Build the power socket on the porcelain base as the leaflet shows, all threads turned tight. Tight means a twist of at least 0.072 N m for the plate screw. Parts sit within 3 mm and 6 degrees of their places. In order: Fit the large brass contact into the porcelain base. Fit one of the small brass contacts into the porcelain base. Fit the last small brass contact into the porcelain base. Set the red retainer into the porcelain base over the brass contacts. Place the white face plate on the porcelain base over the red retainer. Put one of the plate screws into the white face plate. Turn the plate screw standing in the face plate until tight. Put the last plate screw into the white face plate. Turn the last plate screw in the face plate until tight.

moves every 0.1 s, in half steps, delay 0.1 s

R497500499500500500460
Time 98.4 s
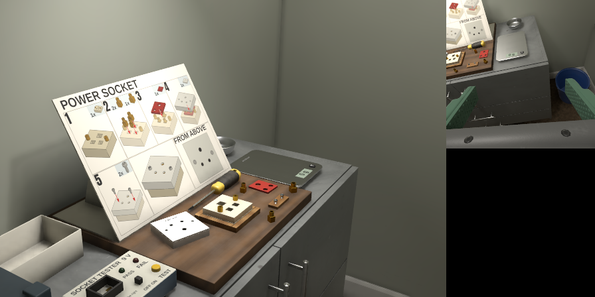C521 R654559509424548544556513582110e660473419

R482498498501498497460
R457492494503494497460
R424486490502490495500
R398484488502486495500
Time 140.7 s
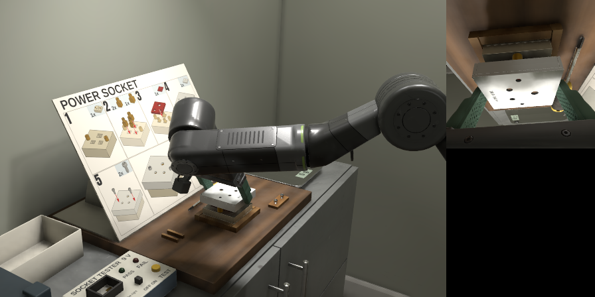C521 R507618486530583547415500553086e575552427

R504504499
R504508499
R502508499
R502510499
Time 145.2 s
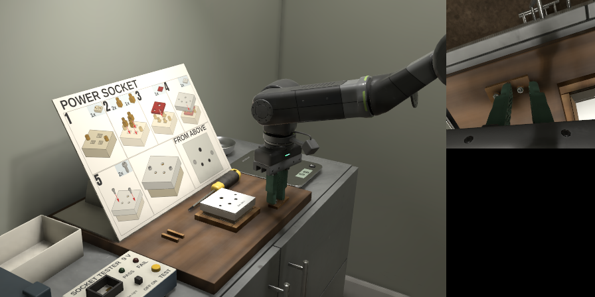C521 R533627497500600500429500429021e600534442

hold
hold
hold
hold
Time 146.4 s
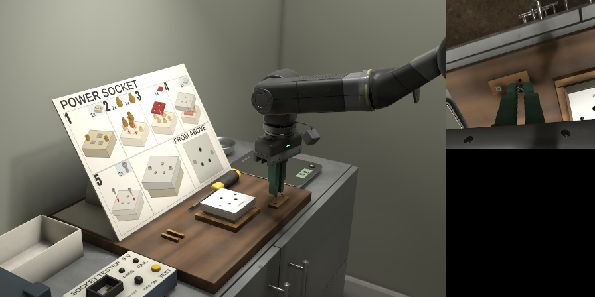C521 R533620497500600500432500426008e602533441

R460478489500414500500
R453494487500400500500
R452498486500398500500
R452498486500398500500
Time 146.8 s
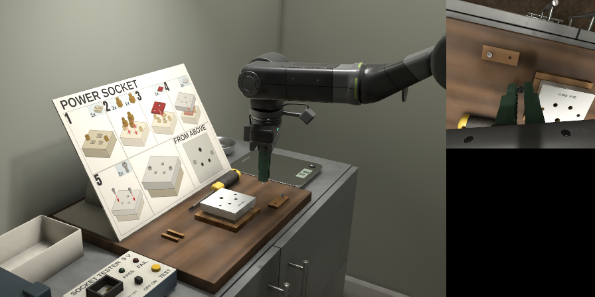C521 R525613495500600500484500401008e598535441

R453498487500398500500
R458502490501410502500
R467504491501426502500
R478510493500450500500
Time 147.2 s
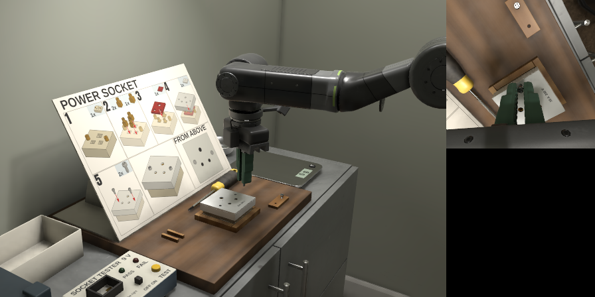C521 R514613492500600500555500417008e590541441

R490518495500472500500
R497514499
R502502499501498502500
hold
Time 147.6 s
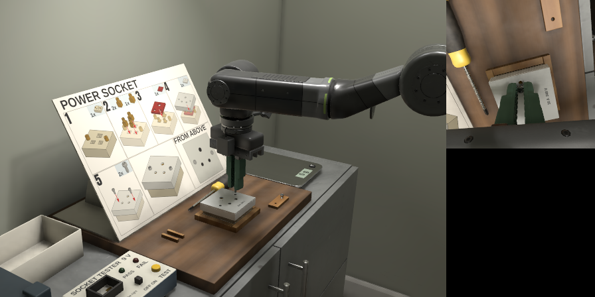C521 R511616491500600500575500434008e587543441

R503498501500500500500
R503498501
hold
hold
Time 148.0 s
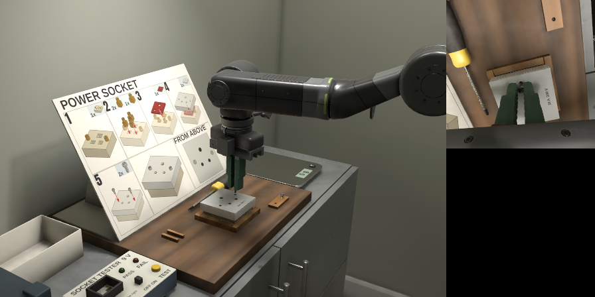C521 R511616491500600500575500434008e587543441

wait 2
R504502499
R504504501
R503506501
R502506499
R502506499
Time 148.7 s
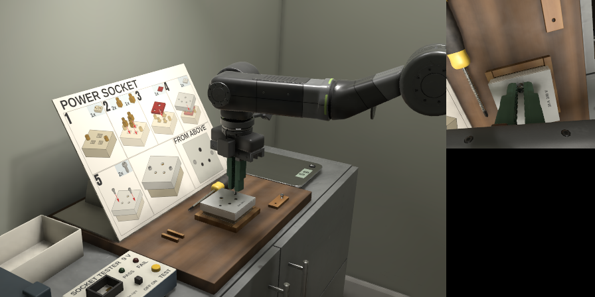C521 R511618491500600500575500434008e587543441

R502508499
R503508501
R502506499
hold
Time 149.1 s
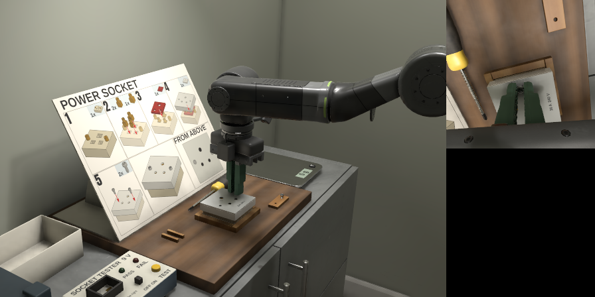C521 R511620491500600500575500434008e587544441

hold
hold
R502500499500526500500
R502500499500556500500
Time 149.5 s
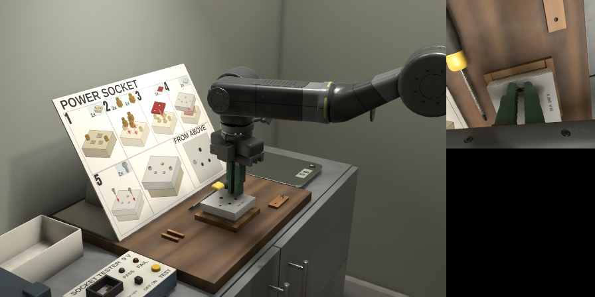C521 R511620491500600500575500434008e587544441

R504500499500580500500
R504500499500598500500
R502500499500606500500
R502500499501608502500
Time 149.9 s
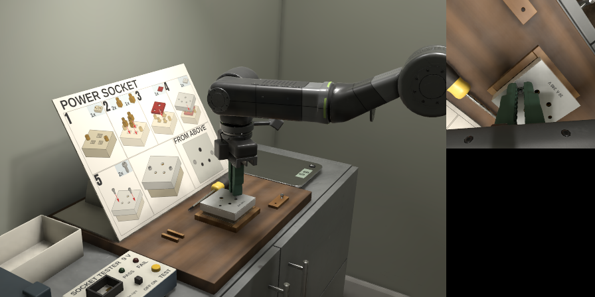C521 R511620491500600500527500404008e587544441

R502500499501608502500
R502500499498608501500
R502500499498608501500
R502500499500608500500
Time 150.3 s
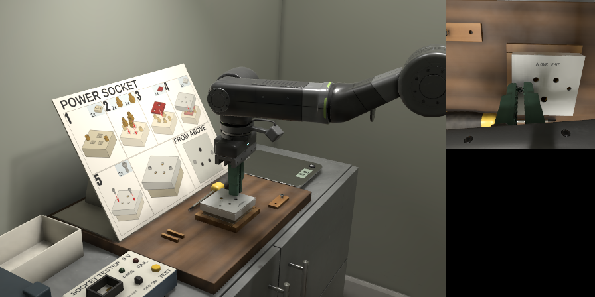C521 R511620491500600500447500415008e587544441

R502500499500606500500
R502500499501606502500
R502500499501608502500
R502500499500608500500
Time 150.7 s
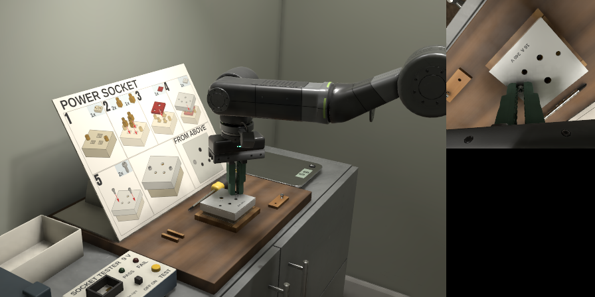C521 R511620491500600500402500480008e587544441

R502500499500608500500
R502500499501608502500
R502500499501608502500
R502500499501608502500
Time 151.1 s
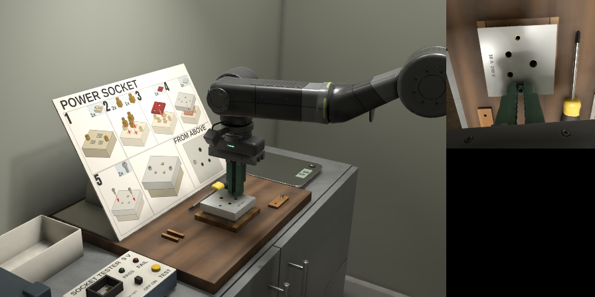C521 R511620491501600500419500558008e587544441

R502500499501606502500
R502500499500604500500
R502500499500590500500
R502500499501568502510
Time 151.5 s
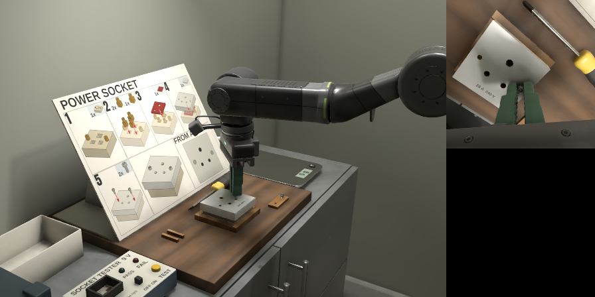C521 R511620491501600500486500599008e587544441

R502500499501538502507
hold
hold
R502498499500494500500
